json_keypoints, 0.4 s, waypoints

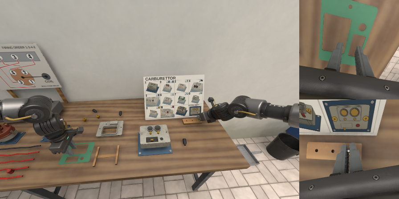R 686 -263 901, 53 25 -81, 42 -91 0, 5. L 371 438 906, 0 0 -100, -98 -20 0, 25. Base. Camera 135 10 1475, 77 9 -63, 12 -99 0
{"right": {"points": [622.3, -292.0, 998.1, 680.6, -251.4, 900.6, 691.0, -273.8, 900.6]}, "left": {"points": [371.0, 438.3, 1026.0, 348.7, 433.6, 906.1, 392.5, 442.7, 906.0]}, "base": [0.0, 0.0, 0.000]}

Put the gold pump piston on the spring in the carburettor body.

{"right": {"points": [621.7, -291.1, 1076.1, 679.0, -250.5, 978.3, 688.2, -268.5, 978.3]}}
